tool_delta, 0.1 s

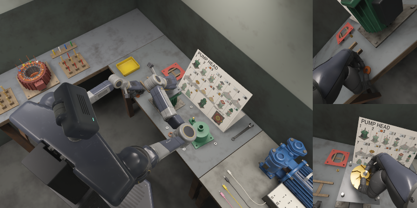R 21 1261 898, -14 93 35, 93 0 37, 10, tips 18 29 107, 17 63 109, 6 45 63, -10 43 56, -22 41 51. L -168 1467 956, 0 100 0, -91 0 -42, 9, tips 17 -29 106, 18 -62 107, 6 -44 73, -9 -41 65, -21 -39 58. Base. Camera 1466, -3 86 52, 100 3 0

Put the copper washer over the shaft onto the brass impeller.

R500499500500500500501t499499500i501502500m500500500r500500500l501499500 L499499459500500500491t501497499i501505499m500500497r499500497l500500498 B500500500
